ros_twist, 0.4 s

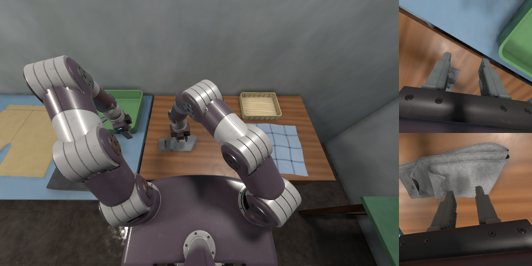R 402 97 886, 0 1 -100, 9 -100 -1, 34. L 402 361 963, 0 0 -100, 94 34 0, 48. Base. Head 0 60. Camera 9 2 1643, 49 0 -87, 0 -100 0

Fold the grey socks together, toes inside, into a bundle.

right_twist: {linear: {x: 0.000, y: -0.120, z: -0.003}, angular: {x: 0.00, y: 0.00, z: 0.00}}
right_gripper: {position: 0.034}
left_twist: {linear: {x: 0.000, y: 0.000, z: 0.000}, angular: {x: 0.00, y: 0.00, z: 0.00}}
left_gripper: {position: 0.048}
cmd_vel: {linear: {x: 0.000, y: 0.000}, angular: {z: 0.000}}
head: {pan: 0.00, tilt: 0.00}
